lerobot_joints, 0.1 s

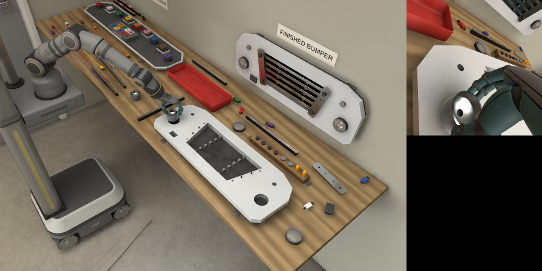R joints 51 47 -6 73 26 26 -31, 433 -472 91, 0 1 -100, 73 -68 0, 46, tips 12 8 104, 20 66 105, 5 66 105. Torso joints 571. Base. Camera -191 -1543 1162, 42 57 -70, 80 -60 0
{"j1.pos": 51.2, "j2.pos": 47.2, "j3.pos": -5.8, "j4.pos": 73.0, "j5.pos": 26.1, "j6.pos": 25.7, "j7.pos": -30.8, "grip.pos": 57, "thumb_x.pos": 11.8, "thumb_y.pos": 7.9, "thumb_z.pos": 104.4, "index_x.pos": 20.4, "index_y.pos": 65.9, "index_z.pos": 105.1, "middle_x.pos": 5.3, "middle_y.pos": 66.4, "middle_z.pos": 105.0, "t1.pos": 571.3, "forward.pos": 0.0, "left.pos": 0.0, "turn_left.pos": 0.0}

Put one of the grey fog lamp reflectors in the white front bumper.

{"j1.pos": 51.9, "j2.pos": 48.8, "j3.pos": -5.9, "j4.pos": 70.5, "j5.pos": 26.0, "j6.pos": 26.6, "j7.pos": -31.0, "grip.pos": 39, "thumb_x.pos": 12.3, "thumb_y.pos": 22.1, "thumb_z.pos": 102.9, "index_x.pos": 19.4, "index_y.pos": 59.7, "index_z.pos": 104.4, "middle_x.pos": 5.2, "middle_y.pos": 58.8, "middle_z.pos": 103.3, "t1.pos": 571.3, "forward.pos": 0.0, "left.pos": 0.2, "turn_left.pos": 0.0}
